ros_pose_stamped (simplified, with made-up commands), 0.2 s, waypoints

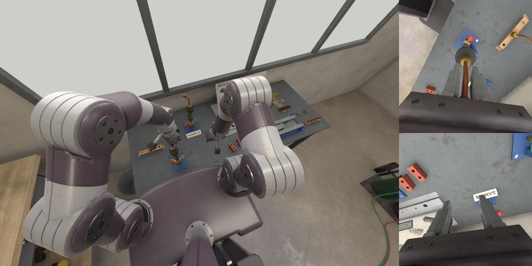R 328 -226 1018, 29 -4 -96, 14 99 0, 51. L 323 -6 1116, 0 1 -100, 92 40 0, 22. Base. Camera 5 -25 1725, 47 -18 -86, -36 -93 0
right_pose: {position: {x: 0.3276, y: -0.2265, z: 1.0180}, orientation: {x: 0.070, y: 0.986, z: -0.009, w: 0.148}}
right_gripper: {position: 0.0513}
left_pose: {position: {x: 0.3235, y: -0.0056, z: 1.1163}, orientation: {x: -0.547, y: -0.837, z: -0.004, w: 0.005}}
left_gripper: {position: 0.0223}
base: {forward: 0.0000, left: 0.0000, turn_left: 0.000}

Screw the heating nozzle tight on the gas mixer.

right_pose: {position: {x: 0.3275, y: -0.2263, z: 1.0181}, orientation: {x: 0.070, y: 0.986, z: -0.009, w: 0.148}}
left_pose: {position: {x: 0.3192, y: -0.0064, z: 1.1155}, orientation: {x: -0.727, y: -0.686, z: -0.004, w: 0.008}}
left_gripper: {position: 0.0126}
